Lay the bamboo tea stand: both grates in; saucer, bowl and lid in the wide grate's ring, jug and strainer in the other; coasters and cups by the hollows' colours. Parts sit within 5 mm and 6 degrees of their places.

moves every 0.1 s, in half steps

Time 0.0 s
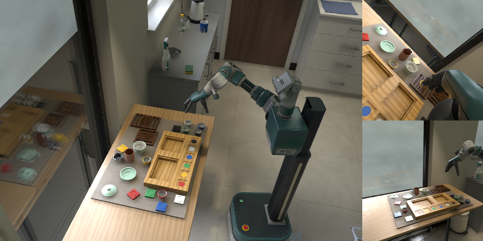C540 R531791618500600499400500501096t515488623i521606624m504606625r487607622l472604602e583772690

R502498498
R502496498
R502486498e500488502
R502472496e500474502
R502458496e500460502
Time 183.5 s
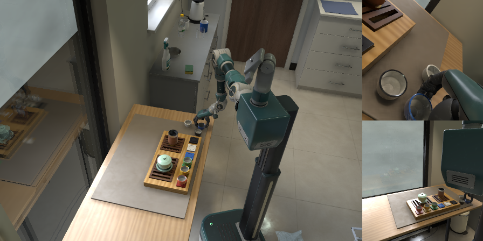C540 R547867674499600501403499522043t515519624i524577626m506577625r490540565l479539559e566739675

Rt502526493i499485497r500500497l501501497
Rt502527493i499483497m500485496r500500497l501500497
R499498496
Rt502527492i498484497r500500497l500500498
R499500496i498485497m500487496l500500498
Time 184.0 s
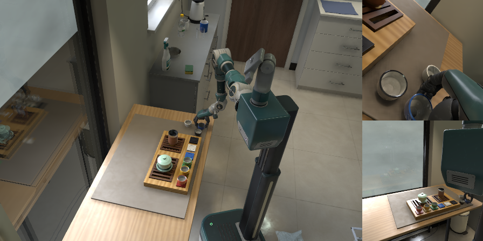C540 R547867673499600501403499522040t515520624i524575626m506575625r490540560l479539554e566739675

Rt502526493i498486497r500501497
R501496498t502525493i498487497m500488497l500501498
R501484498t502524494
R500468494r499501498
R497446476l500501499
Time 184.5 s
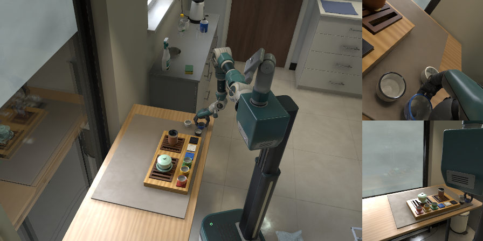C540 R547864673499600501403499522040t515520624i524575625m506575625r490541557l479540552e568736675

R493428454
R486426421m500489497r500502499l500501499
R478436394
R469452378
R464466375
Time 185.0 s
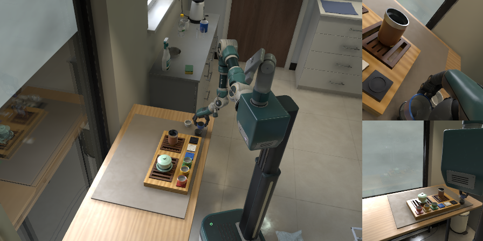C540 R543848652499600501403499523040t515520624i524575625m506575625r490543556l478542551e572724674

R459480372
R455490371
R452496370
R452502374
R455506380499498502500
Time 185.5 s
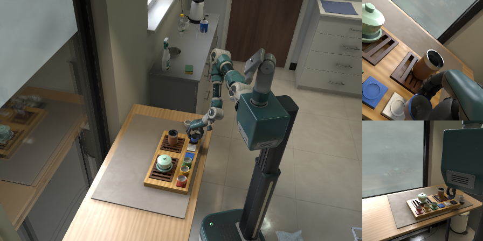C540 R531845619500600501403499522040t515520624i524575625m506575625r490543556l478542551e563743674

R461512393
R473520420
R484524452e464552475
R494516479
hold
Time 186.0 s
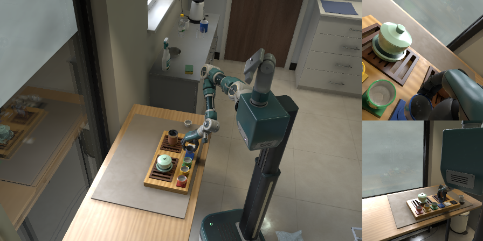C540 R524850601499600500402499522040t515520624i524575625m506575625r490543556l478542551e552762668

hold
hold
hold
hold
R504510501500502500500
R505520503502502499500
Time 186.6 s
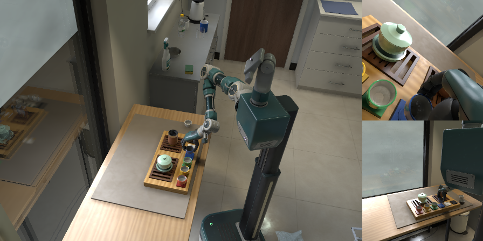C540 R525850601499600500402499522040t515520624i524575625m506575625r490543556l478542551e552762667

R504524501
R504524499
R502520499
R502512499
R501506498
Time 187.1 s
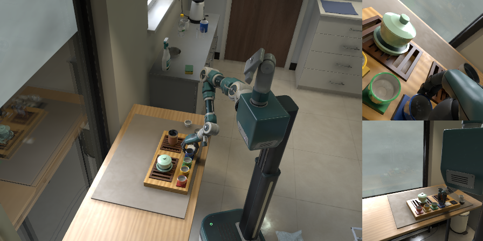C540 R525856602499600501403499522040t515520624i524575625m506575625r490543556l478542551e551766666

R501504498
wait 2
Rt501518496i499490499m500491498
Rt500506499i500497499m500497499
Rt500499500i500501500m500501500
Rt500499500i500501500m500501500
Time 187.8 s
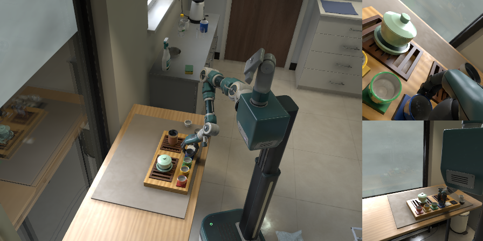C540 R525857602499600501403499522042t515519624i524576625m506575625r490543556l478542551e551766666

Rt500499500i500502500m500502500
Rt500498500i500502500m500502500
Rt500494500i500506500m500506500r500499501l500499501
Rt500493500r500499502
Rt500496500i500502500m500503500r500498506l500499504
Rr500499504l501499504
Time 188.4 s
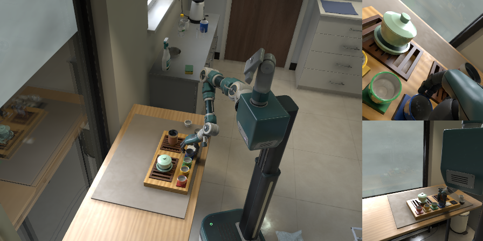C540 R525857602499600501403499522056t515511624i524582625m506582625r490541560l478540553e551766666

Rl501499506
Rr500498503
R501498498r500498504l500500503
R501486498l500500502
R502472499r500500502
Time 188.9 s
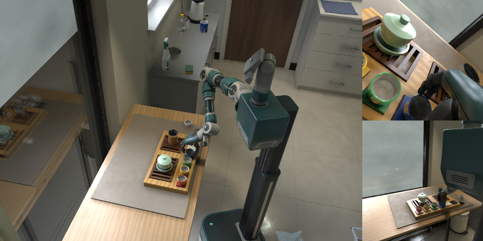C540 R525855602499600501403499522055t515511624i524582625m506582625r490539565l478539559e551766666

R501458510r500501501
R501450525r500501501
R502454558r500501501
R502468589
R503482612
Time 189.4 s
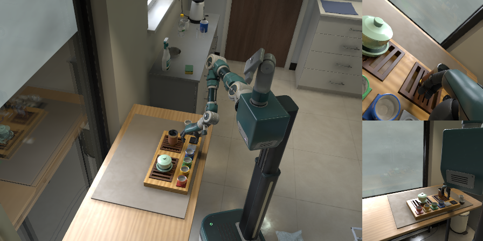C540 R525845616499600501403499522055t515511624i524582625m506582625r490540566l478539559e559748673

R503492620
R502500624
R502504624
R500508625e541448499
R500512625
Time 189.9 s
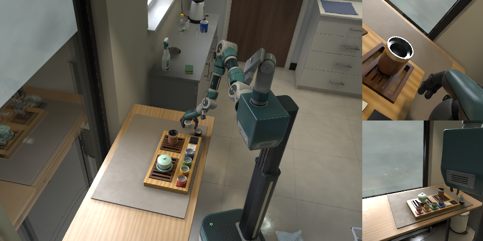C540 R525846649499600501403499523055t515511624i524582625m506582625r490540566l478539559e572727675

R500516623
R501520620
R502528608500500500500
R502536593
R501538560
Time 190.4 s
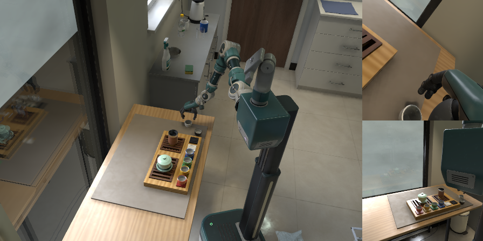C540 R525853678499600500403499523055t515511624i524582625m506582625r490540566l478539559e576727675

R498534530
R498520509
hold
hold
hold
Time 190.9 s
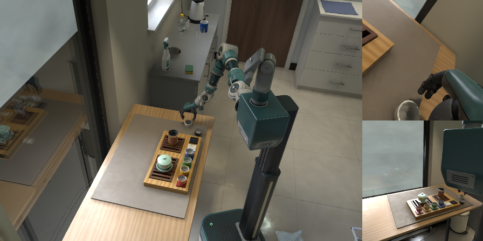C540 R525857680499600501403499523055t515511624i524582625m506582625r490540566l478539559e574731676

hold
R501514496
R503530495
R501540498
R501538498
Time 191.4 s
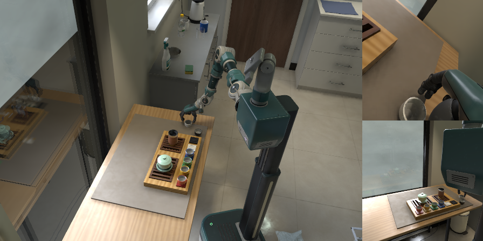C540 R525863680499600500403499523055t515511624i524582625m506582625r490540566l478539559e571736675

R501530498
R501522498
hold
hold
R501498498
hold
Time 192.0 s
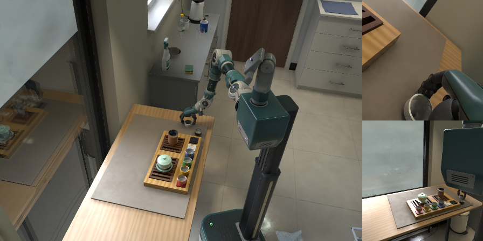C540 R525867680499600501403499523055t515511624i524582625m506582625r490540566l478539559e567740675

Rt500503500i500497500m500498500
Rt500509500i500491500m500492500
Rt500503500i500499500m500499500
Rt500512498i499495499m500495499r500500498l501500499
Rt501521496i499490499m500491498r500500497l501500497
Rt502529492i498485497m500486496
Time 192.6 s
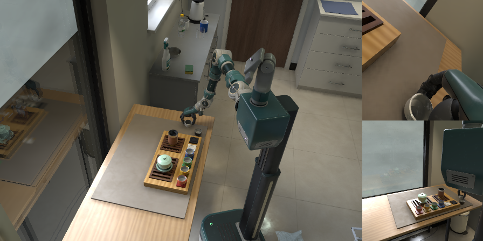C540 R525867680499600501403499523042t515520624i524577625m506577625r490540564l479539558e567740675

Rt502525493r500500497
Rt503527493i498484497m500486497r500500497l500500498
Rl500500498
Rr500500497l500501498
R501500496t503524494i499486498m500489497l500501498
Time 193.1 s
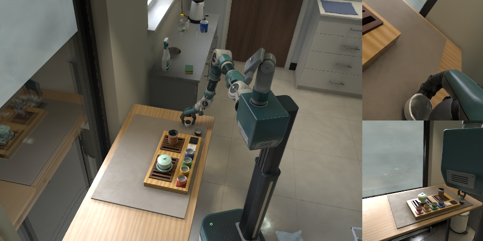C540 R525867680499600501403499523040t515520624i524575625m506575625r490540560l479540555e567740675

Rt502518496i499490498m500492498r500501497l500501498
R501496496t502517496l500501498
R499486496t503519496i499489498l500501498
R498472492t502516497i499491498m500493498r499501498
R500456471t502518497i499490499m500492498
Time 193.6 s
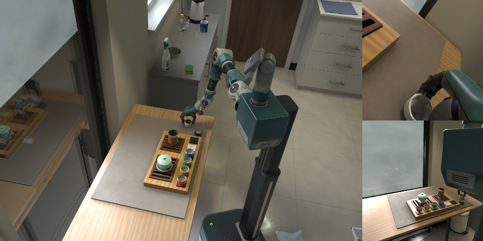C540 R525865679499600501403499523040t515520624i524575625m506575625r490541557l478541552e569738675

R501444446t502519496i498490498r499501499
R504446412r500502499
R505452386
R505462374t503522495i499489498m499491497
R507470371t503525494i499487498m499489497
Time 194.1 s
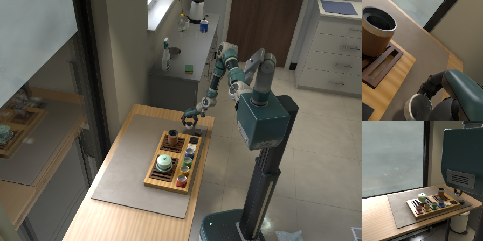C540 R526852656499600501403499523040t515520624i524575625m506575625r490543556l478542551e573730675

R508476369t503528492i499485497m500488496
R511480370
R510484376i498485497
R508490390t503526493
R506504419
